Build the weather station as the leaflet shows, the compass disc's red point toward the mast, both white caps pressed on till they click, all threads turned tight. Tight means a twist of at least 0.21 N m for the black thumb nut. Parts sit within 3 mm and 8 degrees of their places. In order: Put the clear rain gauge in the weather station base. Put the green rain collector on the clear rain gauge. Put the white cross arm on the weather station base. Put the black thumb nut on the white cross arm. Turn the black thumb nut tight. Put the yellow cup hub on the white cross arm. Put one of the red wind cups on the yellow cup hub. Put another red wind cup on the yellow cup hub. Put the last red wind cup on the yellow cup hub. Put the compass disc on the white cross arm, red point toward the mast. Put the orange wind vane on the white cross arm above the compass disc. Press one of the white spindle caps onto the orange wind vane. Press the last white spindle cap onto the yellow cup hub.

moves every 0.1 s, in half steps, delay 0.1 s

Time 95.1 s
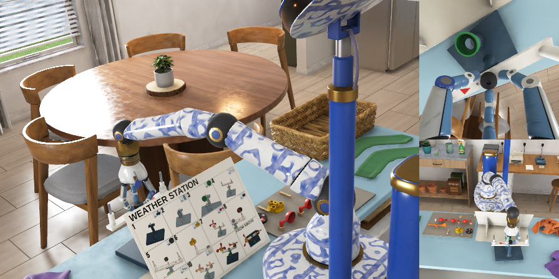C526 R421722607500600498400500509040t500472646i524514647m476514646e495649575

R500500498500382500500
R500500500500384500500
R500500500502382500500e507502514
R502500500502382500500
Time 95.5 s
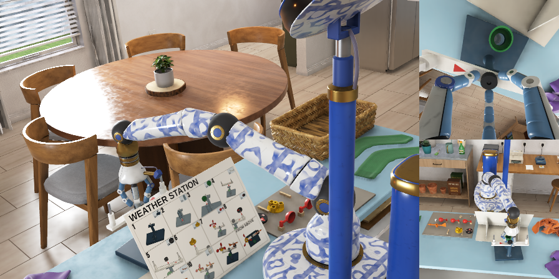C526 R421722607501600499430499429040t500472646i524514647m476514646e495650577

R502500500500384500500
R500500500500382500500
R500500498500382500500
R500500498500390500500
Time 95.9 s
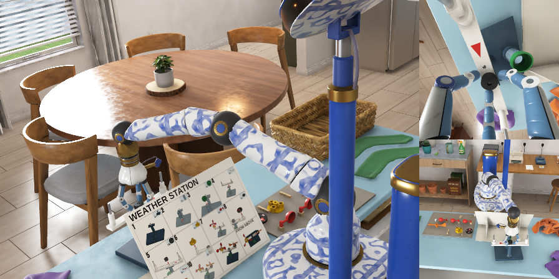C526 R421722607500600501512501401040t500472646i524514647m476514646e497650580

R500500500500432500500
hold
hold
hold
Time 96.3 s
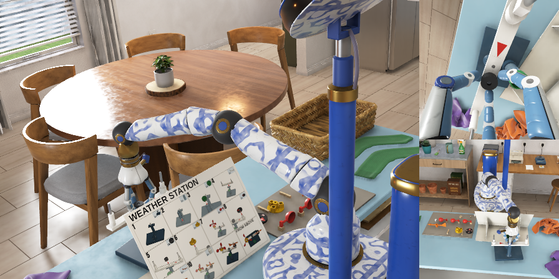C526 R421722607499600501561501420040t500472646i524514647m476514646e498650582

Rt500505500i496498500m504498500
hold
Ri496498500
Rt500505500i495497500m504498500
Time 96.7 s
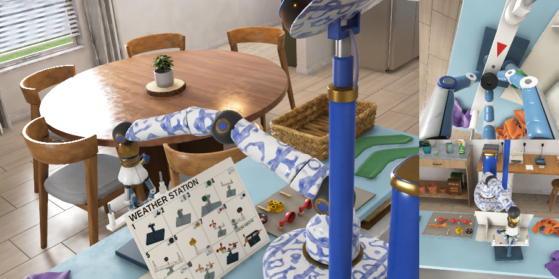C526 R421722607499600501560501420033t500477646i521512647m478512646e498650582

Rm504498500
Rt500499500i495497500m504498500
Rt500501499i498499499m501499499
Rt500507497i492495496m507496497
Rt500513495i487492493m512493494
Rt500515494i483490491m516491492
R500498500500526500500
